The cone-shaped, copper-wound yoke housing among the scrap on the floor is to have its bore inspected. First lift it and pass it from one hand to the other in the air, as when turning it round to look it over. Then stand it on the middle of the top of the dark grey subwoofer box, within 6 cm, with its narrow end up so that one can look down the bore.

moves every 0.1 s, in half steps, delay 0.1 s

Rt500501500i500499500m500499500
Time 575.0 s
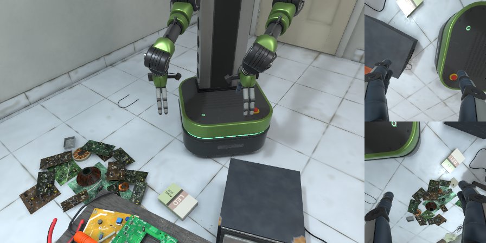C542 R474657461500600500510500400126t500425646i512574647m488574647e502572519 L556650446500600500490500600126t500575645i512426647m488426647e599572501

R479504497500492500500t500509500i500491500m500491500 L499494497498500510500
R444512492500480500500t500512500i500488500m500488500 L497488492494498524500
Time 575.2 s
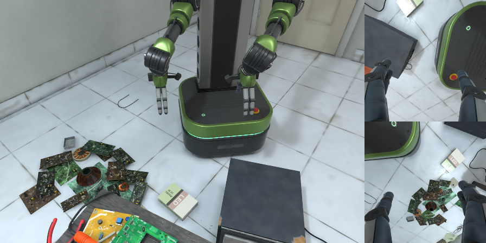C542 R474657461500600500510500400126t500426646i512573647m488573647e502572519 L556650446500600500490500600126t500575645i512426647m488426647e599572501

R412518486500470500500t500511500i500489500m500489500 L498482486492498538500
R394522483500462500500t500510499i500490499m500490499 L497478483490498546500
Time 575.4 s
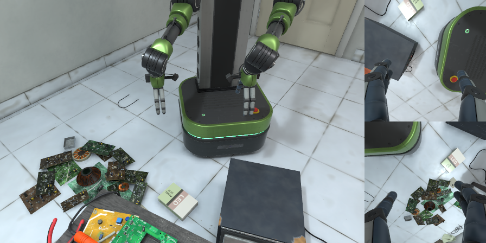C542 R469659460500600500515500401112t500435646i512564647m488564647e502572518 L555649445493600498490501599126t500575645i512426647m488426647e599572502

R386522481499460502500t500511500i500489500m500489500 L497476483488498550500
R384518480499458502500t500511500i500489500m500489500 L495474482488496550500
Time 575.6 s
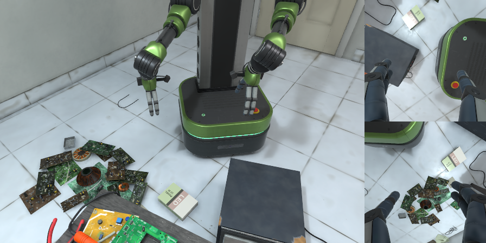C542 R461661458501600500525500403101t500440646i512558647m488558647e501573514 L555648444481598496489502599126t500575645i512426647m488426647e602572504

R383512482499458502500t500512500i500488500m500488500 L493472477488496550500
R383506482501458503500t500511500i500489500m500489500 L489466471488496550500
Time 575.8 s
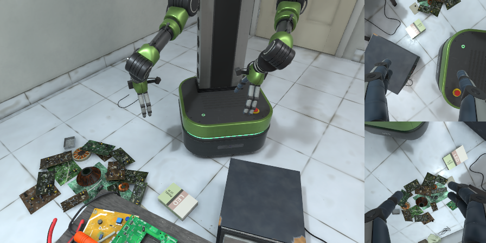C542 R454662457501600500533499406090t500445646i512553647m488553647e500573509 L554646442471595494488503599126t500575645i512426647m488426647e604573507

R381500481501458503500t500511500i500489500m500489500 L484456462488496550500
R382494480501458503500t500511500i500488500m500488500 L481444454488498550500
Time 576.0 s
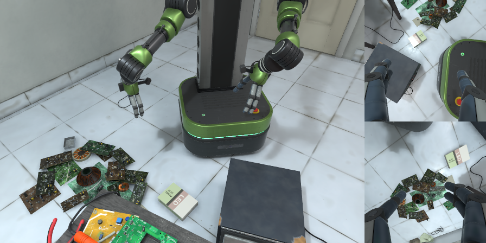C542 R442663455501600500546499411074t500454646i512545647m488545647e497573505 L553643440455589490486505599126t500575645i512426647m488426647e605573508

R382486480499458502500t500512500i500488500m500488500 L475434445488498550500
R383478482499460502500t500512500i500488500m500488500 L472424437488498550500
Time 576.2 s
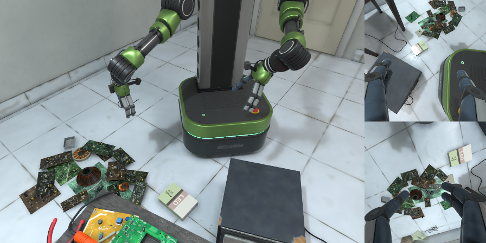C542 R433663453501600500556500417061t500460646i512538647m488538647e494573501 L551638436443581487485506599126t500575645i512426647m488426647e605573508

R383472482499460502500t500504499i500497499m500497499 L468418431488496550500
R385468483501460503500t500515497i500489498m500489498 L465414427488496550500
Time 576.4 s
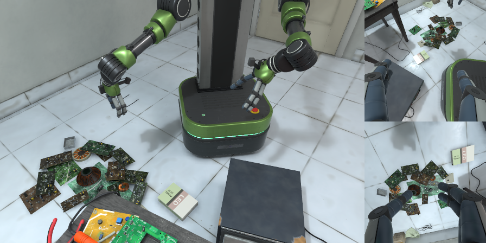C542 R424661452501600500565499424047t500467646i512532647m488532647e490573497 L548632431433573484484507598126t500575645i512426647m488426647e605573506

R387464482501460503500t500504499i500497499m500497499 L464412424488496550500
R389462483499460502500t500514497i500489498m500489498 L463410422488498550500
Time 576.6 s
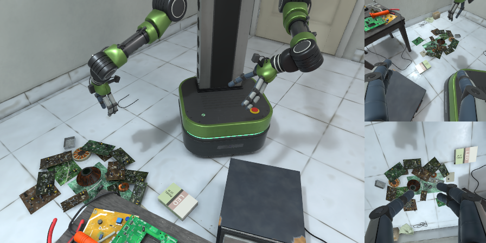C542 R417659451501600500571499430044t500469645i512531646m488531646e486572494 L546627426426565482482507598126t500575645i512426647m488426647e605572502

R390458481499460502500t500498501i500501501m500501501 L464408420488496550500
R390456481499462502500t500496501i500501501m500501501 L462404419488496550500
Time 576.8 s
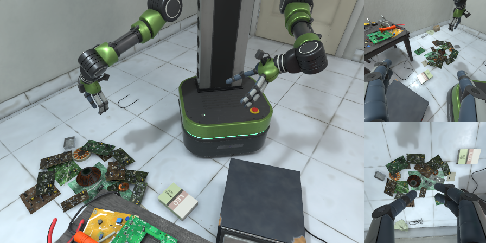C542 R405656449501600500580499440030t500477644i512525645m488525645e482571492 L542618418417551479480508598126t500575645i512426647m488426647e604571498

R390452481499462502500 L460404418488496550500
R391450484499462502500 L458402417488498550500
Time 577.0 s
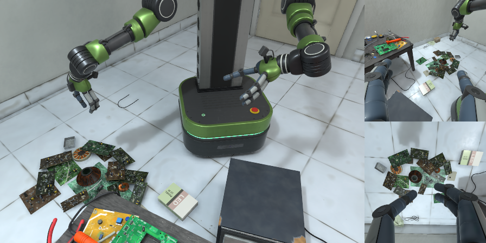C542 R397653447501600500586499449036t500473645i512526646m488526646e477570489 L538610411411538477478508597126t500575645i512426647m488426647e604570493

R393448484499462502500 L458402417488498550500
R393448484499462502500 L458402417488496550500
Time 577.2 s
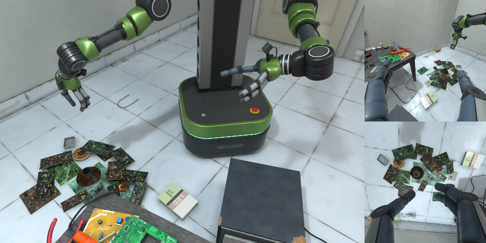C542 R388649446501600500591499459038t500471645i512527646m488527646e472568487 L535602405406525475476508597126t500575645i512426647m488426647e603568487

R414456487499470502500 L467420432493496541500
L480450458495498526500
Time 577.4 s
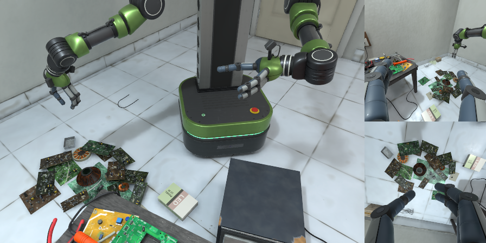C542 R379645444501600500595499468038t500471645i512527646m488527646e466566485 L531594398404512474474507596126t500575645i512426647m488426647e602566480

R477486498499492502500
L499492497
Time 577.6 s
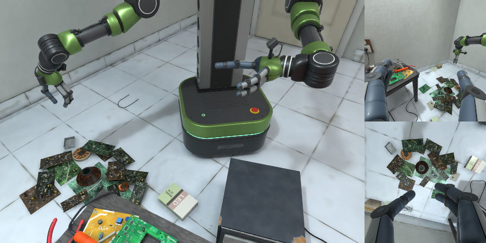C542 R375643443501600500596500473038t500471645i512527646m488527646e462564483 L530590394404505473474506596126t500575645i512426647m488426647e601564475

hold
hold
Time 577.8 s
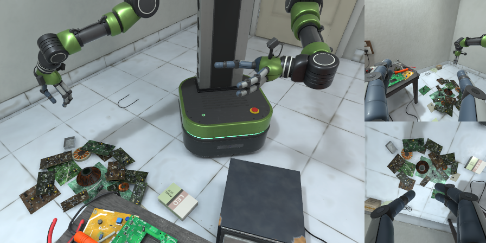C542 R375643443500600500597500474038t500471645i512527646m488527646e462564483 L530590394404504473473506596126t500575645i512426647m488426647e601563474

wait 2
R502496501
L503498503
R504496502
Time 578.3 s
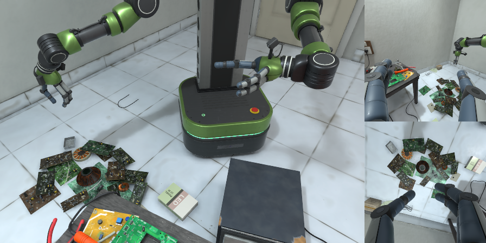C542 R375643443500600500596500474038t500471645i512527646m488527646e462564483 L529590394404504473473507596126t500575645i512426647m488426647e601563474

hold
hold
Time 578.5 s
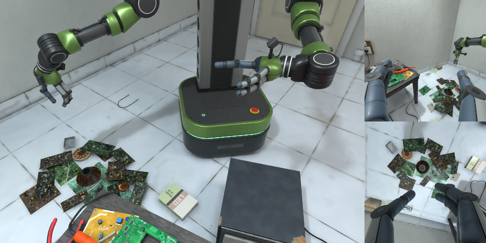C542 R375642443500600500596500474038t500471645i512527646m488527646e462564483 L530590394404504473473507596126t500575645i512426647m488426647e601563475

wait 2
R500502500 L501502503
R500508500e498510499 L501508503e499510497
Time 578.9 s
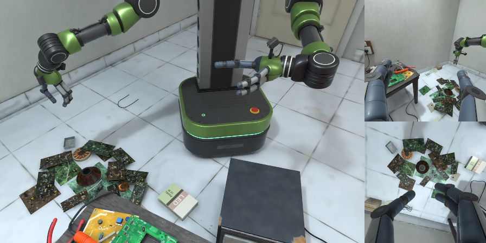C542 R375642443500600500596500474038t500471645i512527646m488527646e462564483 L530590394404504473473507596126t500575645i512426647m488426647e601564475

R500516500e498518499 L502516501e499518497
R502524501e500530500 L502526501e499530497
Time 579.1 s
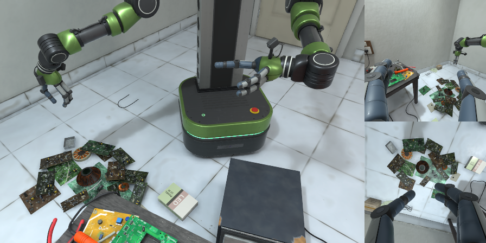C542 R375643443500600500596500474038t500471645i512527646m488527646e462564483 L530590394404504473473507596126t500575645i512426647m488426647e601564475

R502532501e500538500 L502534501e499536497
R501542503e500546500 L502542501e498544499
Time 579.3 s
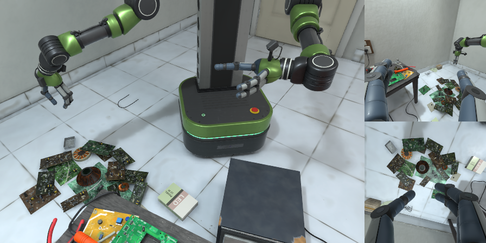C542 R375645443500600500596500474038t500471645i512527646m488527646e462566483 L530592394404504473473507596126t500575645i512426647m488426647e601566475

R501550503e498552499 L501550503e499552497
R501558503e498554499 L499558502e499554497
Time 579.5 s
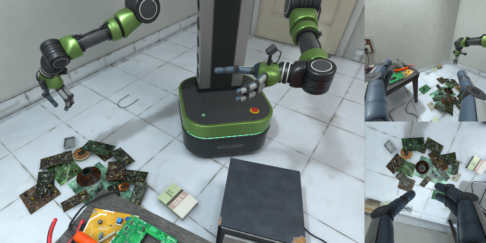C542 R375647443500600500596500474038t500471645i512527646m488527646e462569483 L530595394404504473473507596126t500575645i512426647m488426647e601569475

R502566501e495554496 L499566502e498554495
R500564500e495554496 L502566501e498554495
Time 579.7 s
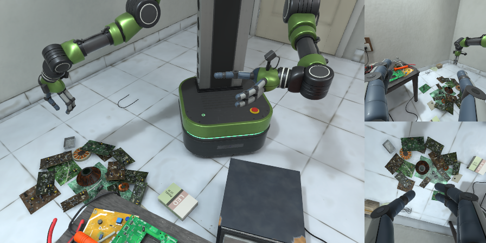C542 R375653443500600500596500474038t500471645i512527646m488527646e462574483 L530600394404504473473507596126t500575645i512426647m488426647e601573475

R500562500e496556498 L502562501e500554496
R500556500e498556499 L502558501e499556497
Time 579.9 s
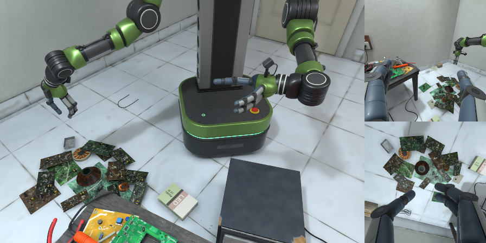C542 R375658443500600500596500474038t500471645i512527646m488527646e462578483 L530606394404504473473507596126t500575645i512426647m488426647e601578474

R502554501e500556500 L502554501e501556498
R502554501e500556500 L501554503e500556500
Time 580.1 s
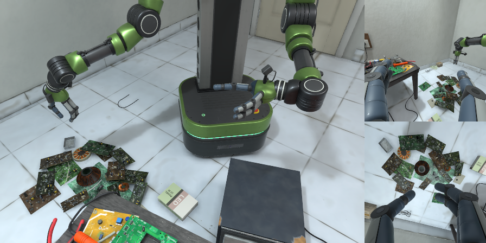C542 R375662443500600500596500474038t500471645i512527646m488527646e462582483 L530609394404504473473507596126t500575645i512426647m488426647e601582474

R502554501e498556499 L501556503e499556497
R499554502e500556500 L501554503e500556500
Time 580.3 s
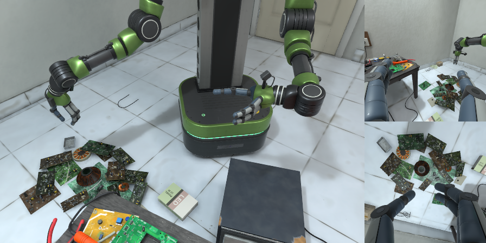C542 R375668443500600500596500474038t500471645i512527646m488527646e462587483 L530615394404504473473507596126t500575645i512426647m488426647e601587474

R499554502e498556499 L502556501e499556497
R499552502e500556500 L500552500e501556498
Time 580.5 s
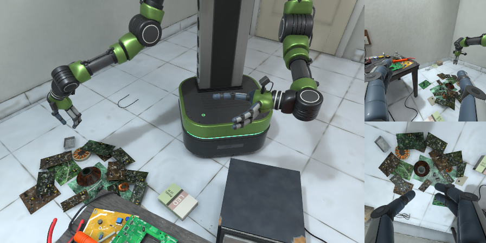C542 R375672443500600500596500474038t500471645i512527646m488527646e462591483 L530620394404504473473507596126t500575645i512426647m488426647e601591474

R502556501e498556499 L502556501e499556497
R502554501e500556500 L502554501e501556498
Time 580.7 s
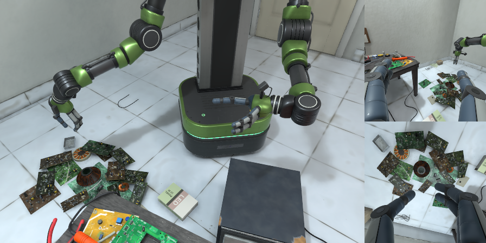C542 R375677443500600500596500474038t500471645i512527646m488527646e462596483 L530624394404504473473507596126t500575645i512426647m488426647e601596474

R502554501e500556500 L501554503e500556500
R500552500e500556500 L501552503e500556500
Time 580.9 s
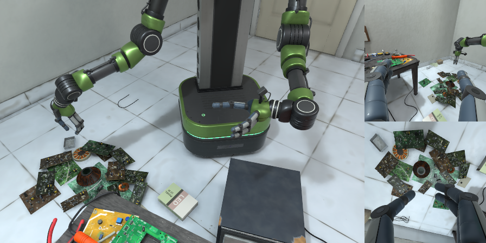C542 R375681443500600500596500474038t500471645i512527646m488527646e462600483 L530629394404504473473507596126t500575645i512426647m488426647e601600474

R500554500e498556499 L499556502e499556497
R500554500e498556499 L500556500e499556497
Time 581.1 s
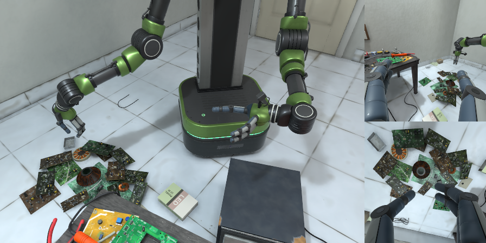C542 R375685443500600500596500474038t500471645i512527646m488527646e462605483 L530632394404504473473507596126t500575645i512426647m488426647e601605474

R502554501e500558500 L500556500e499556497
R502556501e500558500 L502556501e501556498
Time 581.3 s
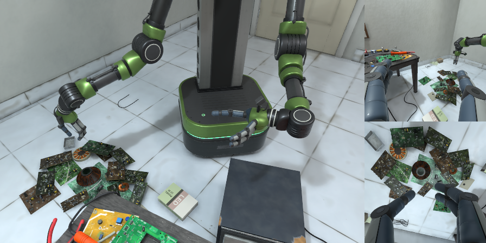C542 R375690443500600500596500474038t500471645i512527646m488527646e462609483 L530638394404504473473507596126t500575645i512426647m488426647e601609474

R502556501e500558500 L502556501e500556500
R500554500e500558500 L502554501e500558500
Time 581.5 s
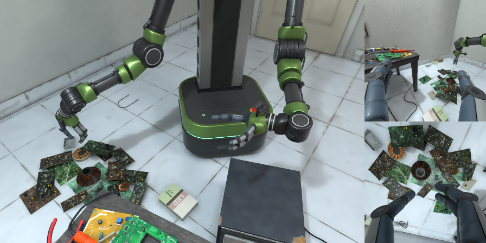C542 R375695443500600500596500474038t500471645i512527646m488527646e462614483 L530642394404504473473507596126t500575645i512426647m488426647e601614474

R499556502e498558499 L502556501e500558500
R499556502e498558499 L501558503e500558500
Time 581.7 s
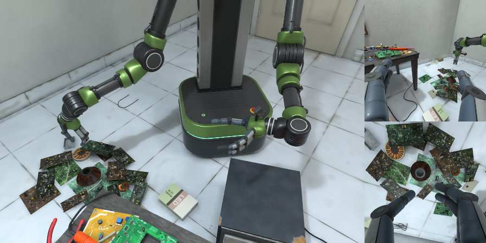C542 R375699443500600500596500474038t500471645i512527646m488527646e462619483 L530647394404504473473507596126t500575645i512426647m488426647e601619474

R499556502e500558500 L501556503e500558500
R500556500e500558500 L501558503e500558500
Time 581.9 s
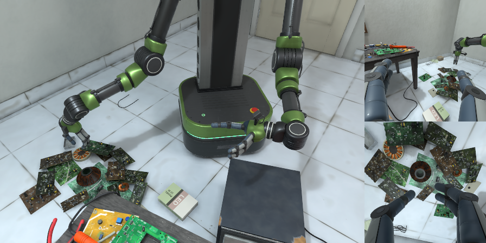C542 R375703443500600500596500474038t500471645i512527646m488527646e462623483 L530650394404504473473507596126t500575645i512426647m488426647e601623474

R502556501e500558500 L500556500e499558497
R502556501e500558500 L500556500e499556497
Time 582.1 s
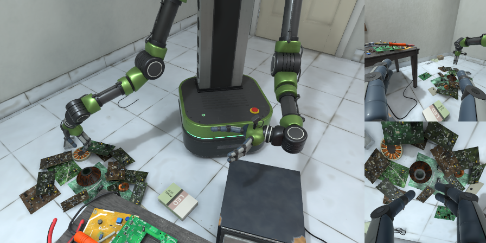C542 R375709443500600500596500474038t500471645i512527646m488527646e462628483 L530656394404504473473507596126t500575645i512426647m488426647e601628474

R502554501e500556500 L500556500e499556497
R500554500e500556500 L502554501e500556500
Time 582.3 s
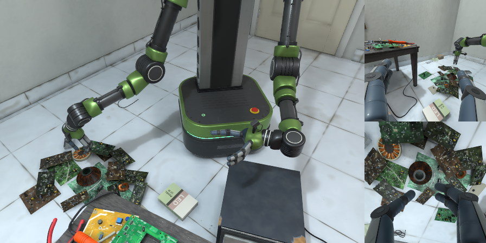C542 R375712443500600500596500474038t500471645i512527646m488527646e462633483 L530659394404504473473507596126t500575645i512426647m488426647e601633474

R500554500e498556499 L502556501e500556500
R500556500e498556499 L502556501e500556500
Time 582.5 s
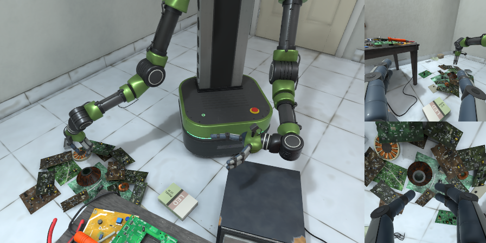C542 R375718443500600500596500474038t500471645i512527646m488527646e462637483 L530665394404504473473507596126t500575645i512426647m488426647e601637474

R500554500e500556500 L499556502e500556500
R500554500e500556500 L499556502e500556500
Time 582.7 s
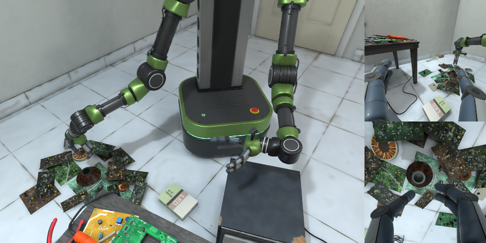C542 R375722443500600500596500474038t500471645i512527646m488527646e462642483 L530670394404504473473507596126t500575645i512426647m488426647e601642474

R500552500e500556500 L499554502e500556500
R502552501e500556500 L502554501e500556500
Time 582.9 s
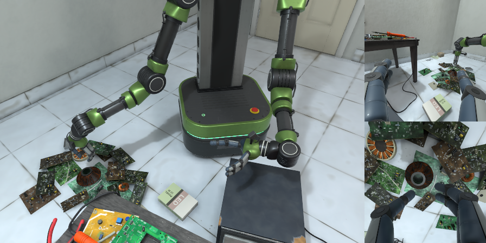C542 R375727443500600500596500474038t500471645i512527646m488527646e462646483 L530674394404504473473507596126t500575645i512426647m488426647e601646474

R502552501e500556500 L502552501e500556500
R502550501e502556501 L502548501e500556500
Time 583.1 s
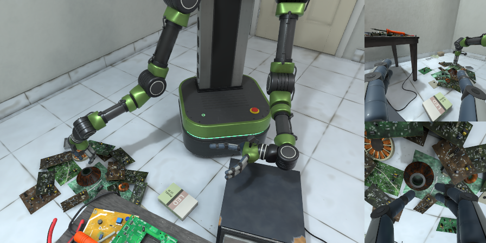C542 R375731443500600500596500474038t500471645i512527646m488527646e462651483 L530679394404504473473507596126t500575645i512426647m488426647e601651474

R500542500e502558501 L500542500e501558503
R500534500e502550501 L500534500e501550503
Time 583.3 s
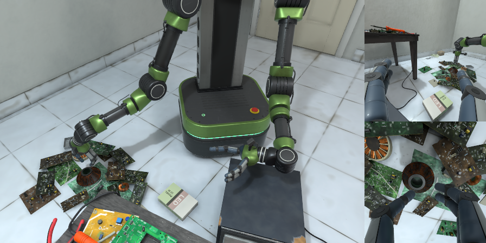C542 R375736443500600500596500474038t500471645i512527646m488527646e462655483 L530683394404504473473507596126t500575645i512426647m488426647e601655474

R500524500e502536501 L500526500e499536502
R500516500e500520500 L502516501e500520500
